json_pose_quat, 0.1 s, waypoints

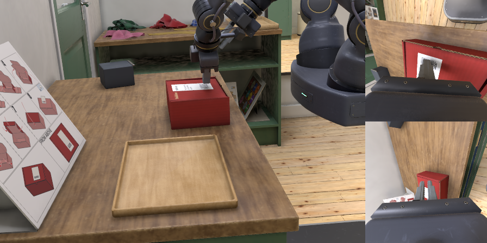R 375 -164 174, 71 2 -71, -71 -2 -71, 8. L 436 -23 99, 1 -50 -86, -3 86 -50, 0. Base. Camera 540 1277 407, -2 -95 -31, -100 4 -6
{"right": {"position": [0.375, -0.164, 0.174], "rotation": [0.277, -0.663, 0.643, -0.266], "gripper": 0.008}, "left": {"position": [0.436, -0.023, 0.099], "rotation": [0.003, -0.018, 0.965, -0.260], "gripper": 0.000}, "base": [0.000, 0.000, 0.000]}

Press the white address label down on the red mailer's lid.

{"right": {"position": [0.375, -0.163, 0.174], "rotation": [0.276, -0.664, 0.641, -0.270], "gripper": 0.009}, "left": {"position": [0.435, -0.024, 0.099], "rotation": [0.003, -0.018, 0.965, -0.262], "gripper": 0.001}, "base": [0.000, 0.001, 0.000]}
